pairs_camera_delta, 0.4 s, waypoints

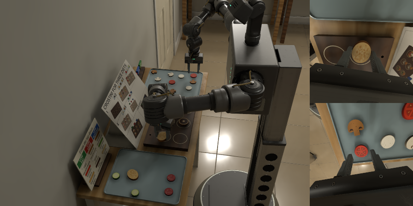R 245 -202 2221, 5 76 65, -99 -3 12, 47. L 38 166 1782, 4 76 65, -92 -23 33, 48. Base. Camera 1346, -5 -76 -65

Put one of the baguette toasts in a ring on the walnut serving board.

R: position x=+0 y=+0 z=-1 | L: position x=+8 y=-3 z=+40 rotation rx=-0.3 ry=-8.4 rz=-7.5 grip=-1 | base forward=+0 left=+0 turn_left=+0.0
